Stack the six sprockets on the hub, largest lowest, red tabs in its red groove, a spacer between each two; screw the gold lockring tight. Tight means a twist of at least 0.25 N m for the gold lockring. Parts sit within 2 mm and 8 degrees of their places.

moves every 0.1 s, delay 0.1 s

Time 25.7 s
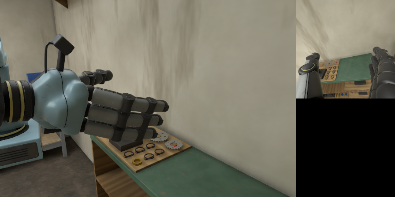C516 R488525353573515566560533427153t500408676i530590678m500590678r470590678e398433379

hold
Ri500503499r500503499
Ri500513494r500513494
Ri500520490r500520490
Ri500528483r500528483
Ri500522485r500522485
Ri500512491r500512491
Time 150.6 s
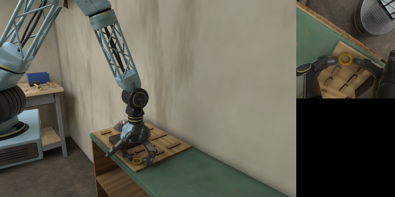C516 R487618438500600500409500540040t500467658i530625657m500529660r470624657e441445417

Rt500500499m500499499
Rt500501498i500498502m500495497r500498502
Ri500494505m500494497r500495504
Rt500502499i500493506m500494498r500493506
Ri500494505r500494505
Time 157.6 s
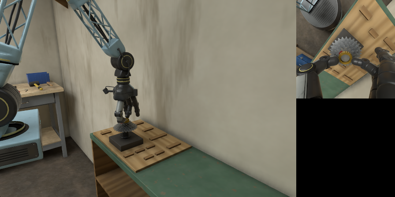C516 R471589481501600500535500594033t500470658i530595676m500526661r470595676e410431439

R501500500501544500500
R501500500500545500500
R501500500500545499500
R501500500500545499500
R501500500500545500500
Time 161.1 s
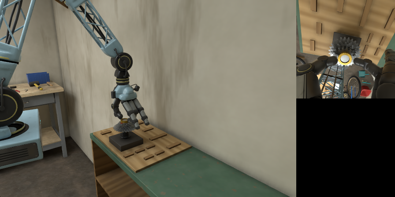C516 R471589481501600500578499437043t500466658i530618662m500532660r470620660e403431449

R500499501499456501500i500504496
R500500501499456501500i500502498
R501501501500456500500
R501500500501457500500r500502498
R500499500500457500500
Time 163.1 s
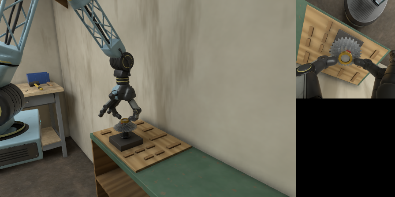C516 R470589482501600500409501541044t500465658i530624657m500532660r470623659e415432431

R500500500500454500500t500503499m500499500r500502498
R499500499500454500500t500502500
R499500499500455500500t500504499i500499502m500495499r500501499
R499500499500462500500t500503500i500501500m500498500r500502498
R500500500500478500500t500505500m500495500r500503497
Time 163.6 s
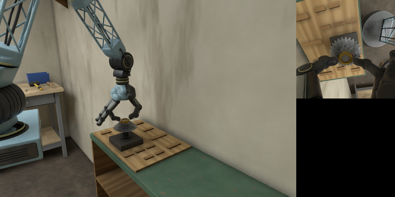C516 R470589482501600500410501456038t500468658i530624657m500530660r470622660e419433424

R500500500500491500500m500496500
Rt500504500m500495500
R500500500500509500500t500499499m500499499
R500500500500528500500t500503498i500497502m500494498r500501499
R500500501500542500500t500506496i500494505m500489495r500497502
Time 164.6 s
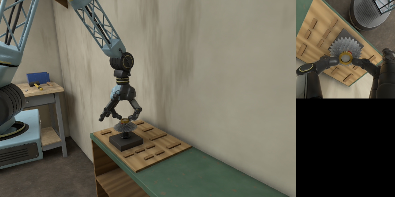C516 R470589482501600500407501537032t500471658i530611668m500526660r470611668e416432429

R501500500500544500500i500493504r500496502
R501500500500544500500i500495503r500494503
R501500500500545500500i500494503r500494504
R501500500501545500500r500493504
R501500500501545499500
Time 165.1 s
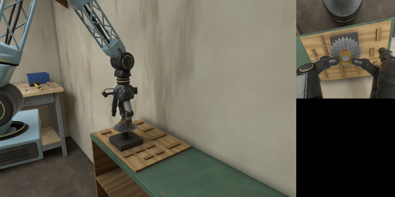C516 R471589482500600500468500595032t500471658i530602673m500526660r470604672e413432434

R501501500500544500500i500496502r500498501
R501501501500544500500i500496502r500499500
R501500501500545500500
R501500500500545500500i500497501r500498501
R501501500501545499500r500497501
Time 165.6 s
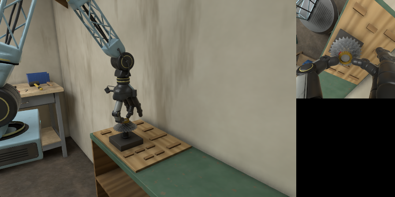C516 R471589481500600499551500586032t500471658i530597676m500526660r470599675e410431439

R501500500501545499500
R501500500500545500500
R501501500500544500500r500498501
R501500500500544499500
R501500500500545499500
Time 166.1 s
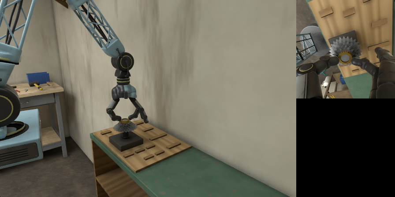C516 R471589481500600500598500518032t500470658i530595676m500525660r470595676e407431443

R501500500500545499500
R500500500500545499500
R500500500500545499500
R500500500500545500500
R501500500500545500500
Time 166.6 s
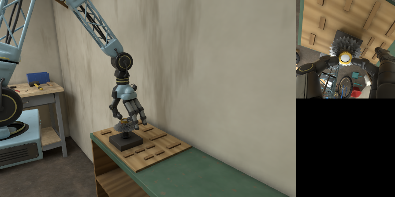C516 R470589481500600500578500437032t500470658i530595676m500525660r470594677e404431448

R501500500500545499500
R500500500500544499500
R500500500500544500500
R501500501500545500500
R501500501500545500500
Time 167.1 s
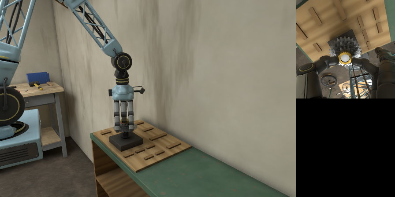C516 R470589481500600500503500400032t500470659i530595676m500525660r470594677e401432452

R501500500500545500500
R501500500499545500500
R501500500499534500500e493503514
R501500500500516500500
hold
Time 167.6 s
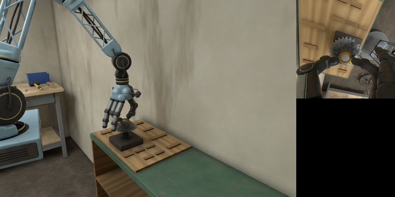C516 R470589481500600500435500424032t500471659i530595676m500526660r470594677e397433459

hold
R500500500500500500500
hold
hold
hold
R500500500500497500500t500507496m500488495
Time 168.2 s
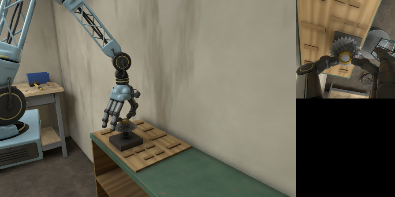C516 R470589481500600500434501425032t500471659i530595676m500526660r470594677e397433459

R500501500500492500500t500503498m500495498
R500501499499477500500t500499500m500500501
R500501499499462500500m500501500
R500500499500455500500t500499500
R501500499500455500500t500498500m500501500
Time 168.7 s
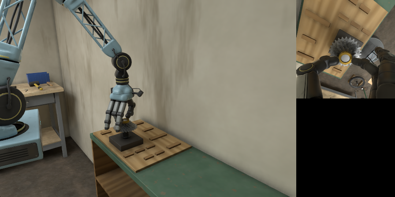C516 R470589481500600499462500407034t500470659i530595676m500527661r470594677e398433457

R501500499500456500500t500497500m500503500
R501500499500456500500t500495500i500513493m500505500r500514493
R500500499500456500500t500497500i500520489r500517491
R500500500500456500500i500522486r500521487
R501500500500456501500i500516489r500517488
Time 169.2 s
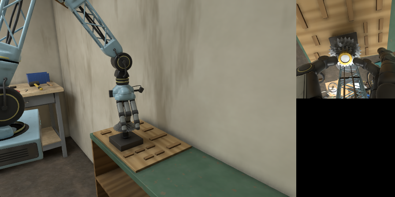C516 R470589481501600500545499411042t500466658i530606671m500531660r470605671e402432451

R501499500500456501500i500511492
R501500500500456500500i500506495r500507494
R501500500500456500500i500503497r500504496
R501500500500456500500
R501499500500456500500i500504496
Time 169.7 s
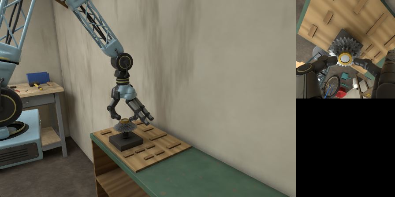C516 R471589481501600500597499475043t500466658i530622660m500532660r470623659e405431447

R500499500500456501500
R500500501500456501500
R501501501500457500500i500505496
R501500500500457500500
R500499500500456500500i500503497
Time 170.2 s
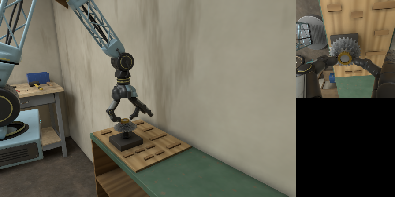C516 R471589481501600500583499556043t500466658i530622659m500532660r470624657e408431442

R500500500500456500500
R499500500500456500500
R499500501500456500500
R500500501500456500500
R500500500500457500500
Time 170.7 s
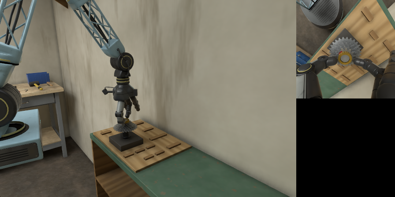C516 R471589482501600500513500599043t500466658i530625656m500532660r470624657e410431438

R500500500500456500500
R499500500500456500500
R499500500499456500500
R499500500499456500500
R500500500500455501500
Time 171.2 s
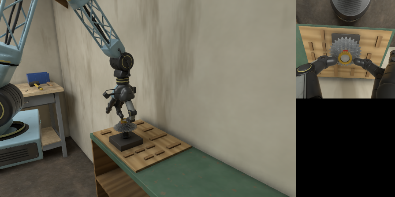C516 R471589482501600500434501575043t500466658i530625656m500532660r470624657e413432433

R500500499500455501500
R500500499500455500500
R499500500500454500500t500503500m500499500
R499500500500454500500t500503499i500499501m500498499
R500500499500454500500t500505499i500496503m500494498r500497503
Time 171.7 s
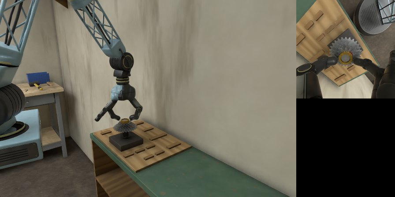C516 R470589482501600500400501497043t500466658i530625656m500532660r470624657e417433427

R499500499500462500500t500503500i500500501m500497500r500501500
R499500500500478500500t500504500m500496500
R500500500500491500500t500504500m500496501r500501499
Rt500499500m500495500
R500500500500509500500t500500499m500498499
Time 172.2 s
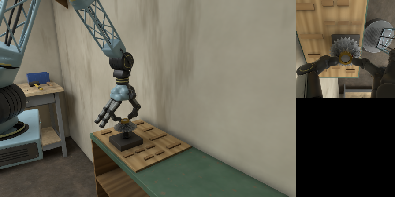C516 R470589482501600500417500444033t500470658i530624657m500527660r470624658e420434423

R500500500500528500500t500503498i500496503m500493497r500499500
R500500501501542500500t500507497i500493506m500489495r500496503
R501500501500546500500t500508496i500492506m500487494r500493506
R501500501500545500500t500509496i500492506m500486494r500494505
R501500501500545500500i500492506r500495504
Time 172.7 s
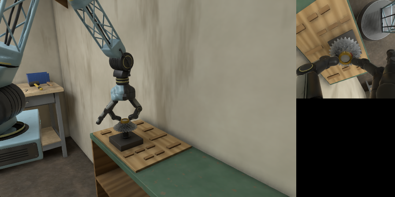C516 R470589482500600500400500495033t500470658i530618662m500526660r470615665e417433427

R501500501500545500500i500492505r500495503
R501500500500545500500t500509496i500492505
R501500500500545500500i500492505
R501500500500545500500i500492505r500502498
R501500500500544500500i500492504
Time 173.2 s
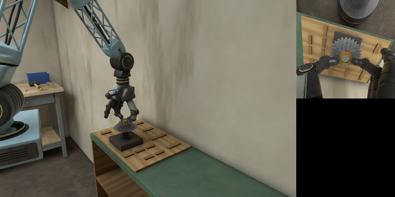C516 R470589482500600500431500573032t500470658i530606670m500526660r470604673e414432432

R501500500500544499500i500492504
R501500500500545500500i500493503
R501500500500545500500
R501500500500545500500
R501500500500545499500
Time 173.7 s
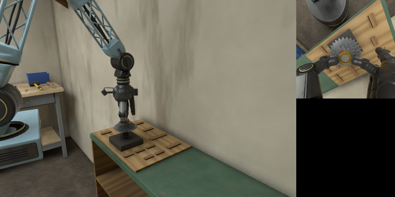C516 R471589482500600500510500599032t500470658i530595675m500526660r470602674e411432437

R501500500500544500500
R501500500501544500500
R501500500500545499500
R500500500500545499500
R500500500500545500500
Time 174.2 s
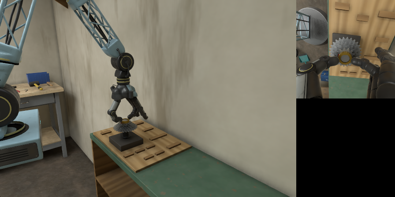C516 R471589481500600500582500557032t500470658i530595676m500525660r470602674e408431442

R500500500500545500500
R500500500500544499500
R500500500500544499500
R500500500500545500500
R500500500500545500500
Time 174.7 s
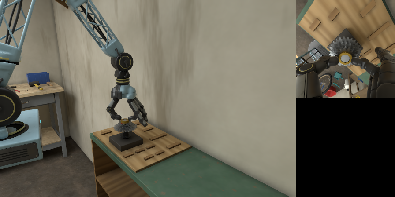C516 R471589481501600500597499476032t500470658i530595676m500525660r470602674e405431446

R499500500500545499500
R499500500500545499500
R499500500500545500500
R499500500500544500500
R499500500500544500500
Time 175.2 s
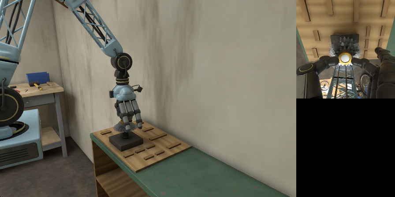C516 R470589481501600500544500410032t500470658i530595676m500525660r470602674e402432451

R499500501500545500500
R499500501500545500500
R500500501500545500500
R500500501500545500500
R500500501500534500500
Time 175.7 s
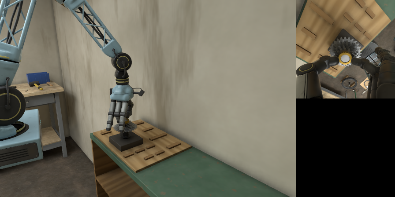C516 R470589481500600500461500408032t500470658i530595676m500525660r470602674e399432457

R500500501500516500500
hold
R500500500
hold
R500500500500498500500t500505498m500493497r500503498
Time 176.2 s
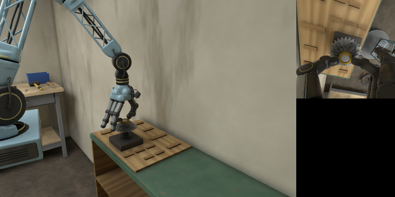C516 R470589481500600500434500425032t500470658i530595676m500526660r470602674e397433459

R500500500500497500500t500501500m500499500r500501500
R500500500500486500500t500499500m500501500
R500500499500468500500
R500500498500457500500t500498500m500501500
R500500499500455500500t500498500i500502499m500502500
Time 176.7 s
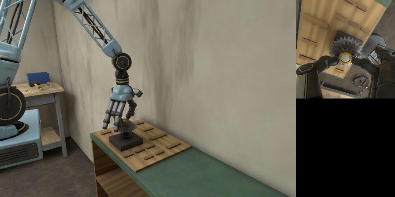C516 R470589481500600500455500411034t500470658i530595676m500527661r470602674e398433457

R500500499500456500500t500494501i500507497m500506500r500505497
R501500499500456500500t500496500i500518490r500513491
R501500499500456500500t500498499i500520488r500511493
R501500500500456500500t500500499i500519488r500514489
R501500500500456500500i500513491r500511491
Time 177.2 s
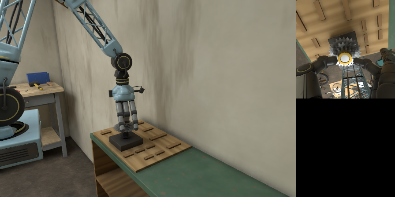C516 R470590481501600500537499407044t500465658i530610668m500532661r470612667e402432451

R501500500500456500500i500508494r500509492
R501500500500456501500r500509492
R500500500500456501500i500502498r500505496
R501500500500456500500r500505496
R501499500500456500500
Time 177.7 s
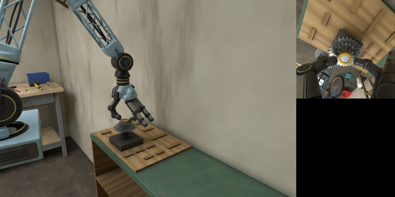C516 R471590481500600500594499467044t500465658i530624658m500532661r470622660e405431447

R500499501500456500500i500503498
R500500501500456500500
R500500500500456500500i500502498r500502498
R501500500500456500500
R500500500500457501500
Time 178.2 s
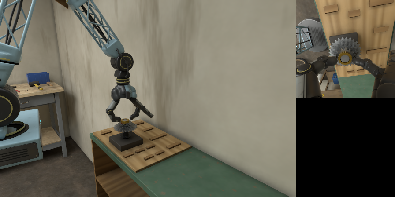C516 R471590481501600500587499549044t500465658i530625657m500532661r470623659e408431442

R500500501500457501500
R500500501500456500500
R500500500500456500500
R500500500500456500500
R500500500500456500500
